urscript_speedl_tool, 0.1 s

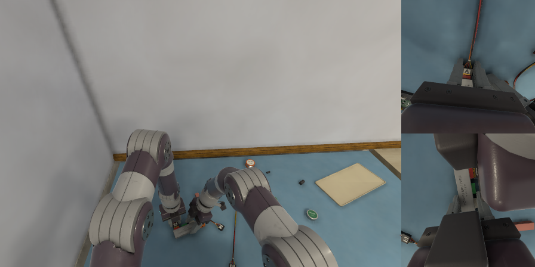R -39 802 385, -40 90 -18, -40 0 91, 39. L -111 804 404, 0 100 1, 92 0 38, 25. Base. Camera 819, 0 63 78, 100 0 0

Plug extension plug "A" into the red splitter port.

speedl(in_tool([0.006, 0.011, 0.003, -0.04, 0.00, 0.09]), a=5) # right
rq_move(176) # right
speedl(in_tool([-0.024, -0.004, 0.000, 0.00, 0.00, 0.00]), a=5) # left
rq_move(254) # left
set_base([0.000, 0.000, 0.00])
